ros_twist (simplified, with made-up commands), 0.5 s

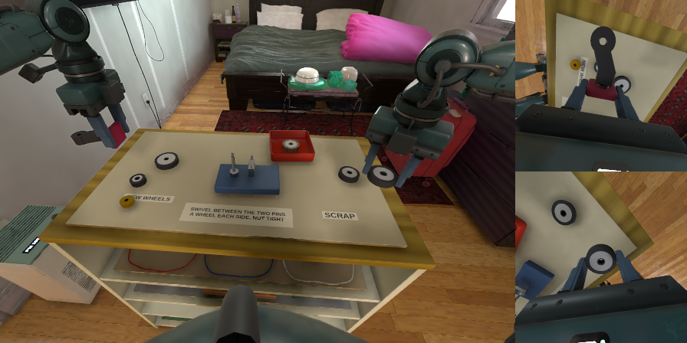R 409 -277 122, 0 0 -100, -64 -77 0, 51. L 539 276 155, 0 1 -100, 99 -12 0, 48. Base. Head -4 42. Camera 112 -6 412, 74 -5 -67, -7 -100 0

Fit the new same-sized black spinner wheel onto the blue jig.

right_twist: {linear: {x: 0.076, y: 0.199, z: 0.036}, angular: {x: 0.00, y: 0.00, z: 0.00}}
right_gripper: {position: 0.045}
left_twist: {linear: {x: 0.000, y: 0.000, z: 0.000}, angular: {x: 0.00, y: 0.00, z: 0.00}}
left_gripper: {position: 0.038}
cmd_vel: {linear: {x: 0.000, y: 0.000}, angular: {z: 0.000}}
head: {pan: 0.00, tilt: 0.00}
